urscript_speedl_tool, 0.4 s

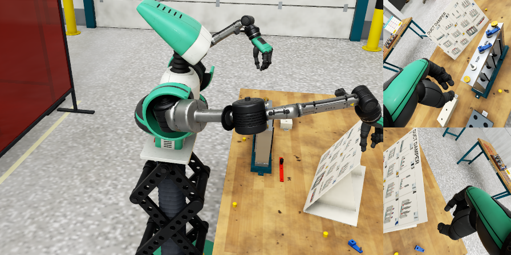R 573 674 1094, -2 100 -1, 87 2 49, 17, tips 15 24 125, 15 69 126, 7 43 74, -10 40 66, -22 39 59. L 324 656 1770, -1 100 -1, -72 0 70, 8, tips 15 -36 124, 24 -58 125, 6 -58 126, -10 -40 66, -22 -39 59. Base. Camera 1012, 0 49 87, 100 0 0

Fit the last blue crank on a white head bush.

speedl(in_tool([-0.001, -0.001, 0.000, 0.00, 0.00, 0.00]), a=5) # right
rq_move(211) # right
set_thumb([0.000, 0.000, 0.000]) # right
set_index([0.000, 0.000, 0.000]) # right
set_middle([0.000, 0.000, 0.000]) # right
set_ring([0.000, 0.000, 0.000]) # right
set_little([0.000, 0.000, 0.000]) # right
speedl(in_tool([0.001, -0.001, 0.000, 0.00, 0.00, 0.00]), a=5) # left
rq_move(234) # left
set_thumb([0.000, 0.000, 0.000]) # left
set_index([0.000, 0.000, 0.000]) # left
set_middle([0.000, 0.000, 0.000]) # left
set_ring([0.000, 0.000, 0.000]) # left
set_little([0.000, 0.000, 0.000]) # left
set_base([-0.005, -0.188, -0.004])
